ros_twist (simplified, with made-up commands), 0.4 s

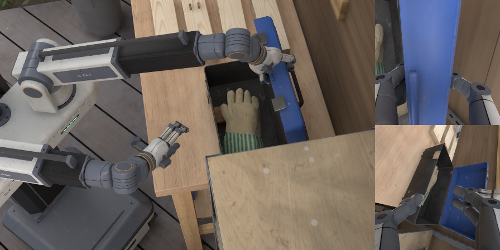R 521 237 1131, -2 86 -51, 4 51 86, 50, tips 0 -34 145, 12 33 147, -12 33 147. L 668 566 1184, 36 47 -80, 56 58 59, 34, tips 0 15 145, 12 -35 146, -12 -37 146. Camera 1050 -245 2496, -34 34 -88, 80 59 -8

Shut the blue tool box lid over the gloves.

right_twist: {linear: {x: -0.026, y: -0.188, z: 0.033}, angular: {x: 0.00, y: 0.00, z: 0.07}}
right_gripper: {position: 0.050}
right_thumb: {thumb_x: 0.000, thumb_y: 0.000, thumb_z: 0.000}
right_index: {index_x: 0.000, index_y: 0.000, index_z: 0.000}
right_middle: {middle_x: 0.000, middle_y: 0.000, middle_z: 0.000}
left_twist: {linear: {x: -0.086, y: -0.083, z: -0.004}, angular: {x: 0.07, y: -0.08, z: -0.01}}
left_gripper: {position: 0.059}
left_thumb: {thumb_x: 0.000, thumb_y: 0.045, thumb_z: -0.001}
left_index: {index_x: 0.000, index_y: 0.007, index_z: 0.000}
left_middle: {middle_x: 0.000, middle_y: 0.011, middle_z: 0.001}
